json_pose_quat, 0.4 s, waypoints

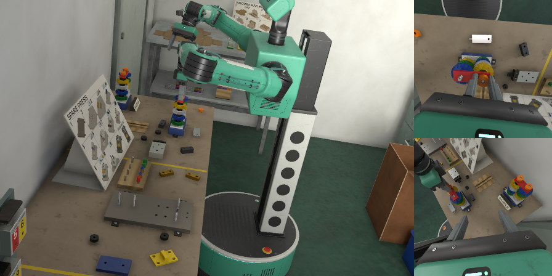R 472 -141 1102, 29 50 -82, 86 -51 0, 73. L 428 100 975, 0 0 -100, 19 98 0, 25. Base. Camera 489 2007 1771, -9 -89 -46, -99 3 15
{"right": {"position": [0.472, -0.141, 1.102], "rotation": [0.151, -0.827, -0.473, -0.263], "gripper": 0.073}, "left": {"position": [0.428, 0.100, 0.975], "rotation": [0.002, -0.094, -0.996, -0.001], "gripper": 0.025}, "base": [0.000, 0.000, 0.000]}

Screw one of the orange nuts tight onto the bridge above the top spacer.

{"right": {"position": [0.473, -0.141, 1.102], "rotation": [0.151, -0.830, -0.469, -0.261]}, "left": {"position": [0.430, 0.102, 0.975], "rotation": [0.001, -0.508, -0.861, -0.001], "gripper": 0.000}}
